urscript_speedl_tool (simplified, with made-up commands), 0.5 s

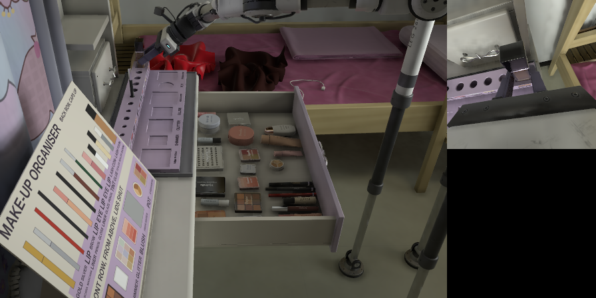R -245 605 1339, -80 59 -3, -4 0 100, 32. Base. Camera 804, 1 58 81, 100 -2 0

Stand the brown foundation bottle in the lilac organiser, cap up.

speedl(in_tool([-0.013, 0.001, 0.009, 0.00, -0.01, 0.00]), a=5)
rq_move(157)
set_base([0.000, 0.000, 0.000])
